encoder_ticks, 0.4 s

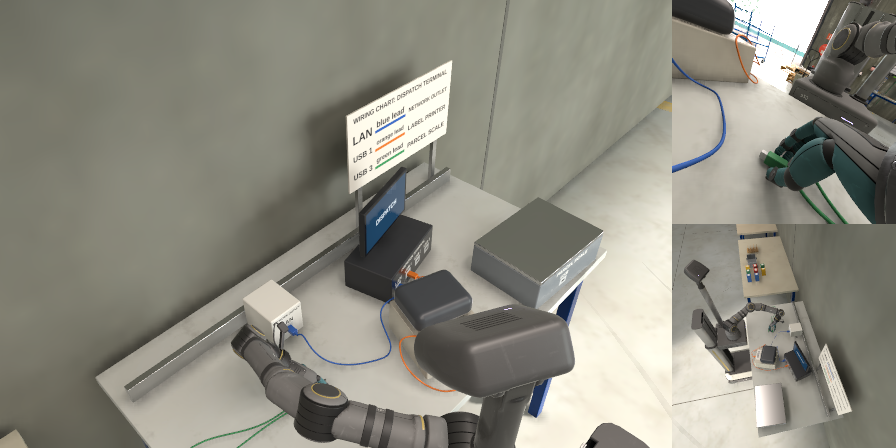R joints -41 75 -59 65 29 104 167, 455 3 14, -5 -39 -92, -99 -11 10, 18, tips 13 24 105, 18 55 106, 3 55 105. Torso joints 554. Base. Camera -209 525 1219, 57 -52 -64, -70 -71 -4
1582,2905,1379,2789,2377,3235,3954,18,13,24,105,18,55,106,3,55,105,554,0,0,2048

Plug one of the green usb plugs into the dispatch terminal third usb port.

1585,2908,1380,2788,2378,3231,3953,1,13,34,105,18,44,106,3,48,105,554,0,0,2048
